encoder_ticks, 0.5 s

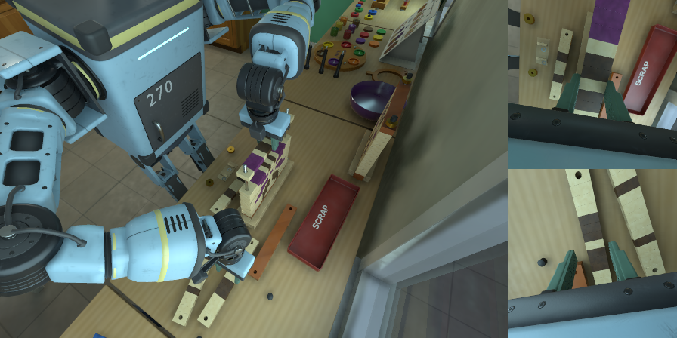R joints 101 44 -117 96 79 -72 -33, 463 -304 79, 0 -20 -98, -100 1 0, 48. L joints 118 5 -104 92 105 -90 -6, 405 1 266, -1 21 -98, 100 0 -1, 35. Torso joints 500. Base. Camera 600 -377 733, -31 49 -81, 86 51 -2
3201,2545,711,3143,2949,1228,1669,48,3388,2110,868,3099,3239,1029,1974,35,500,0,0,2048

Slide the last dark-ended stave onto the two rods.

3134,2512,698,3087,2914,1284,1672,48,3319,2094,809,3094,3176,1094,1989,0,501,0,0,2048
